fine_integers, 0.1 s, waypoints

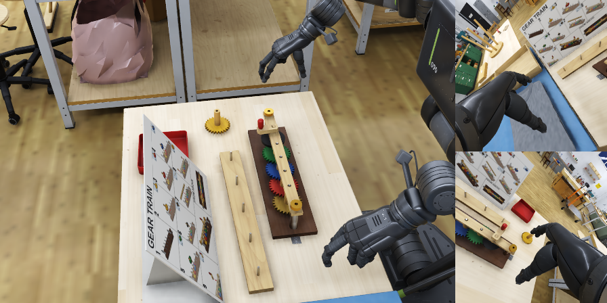R 439 -193 226, 5 -1 -100, 100 4 5, 96, tips 15 -12 123, 24 105 124, 6 106 125, -10 40 66, -21 39 60. L 431 452 263, 0 0 -100, -100 0 0, 96, tips 15 12 123, 24 -105 124, 6 -106 125, -10 -40 66, -21 -39 60. Base. Camera 734 971 1084, -8 -71 -70, -99 13 -2
43868,-19296,22581,21540,22345,452,9600,1508,-1226,12300,2397,10541,12434,591,10632,12533,-981,3995,6601,-2146,3933,5971,43066,45230,26306,-22205,22202,-20,9600,1509,1230,12299,2394,-10536,12436,590,-10616,12531,-981,-4002,6600,-2137,-3868,5964,0,0,0

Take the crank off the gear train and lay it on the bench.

42802,-19707,22122,22209,22184,-101,9600,1492,-1200,12307,2311,10565,12424,595,10633,12532,-1008,3997,6626,-2125,3941,5968,43158,45250,26263,-22224,22229,1,9600,1504,1196,12309,2311,-10564,12424,596,-10618,12530,-1044,-4054,6661,-2070,-3856,6015,11,13,4
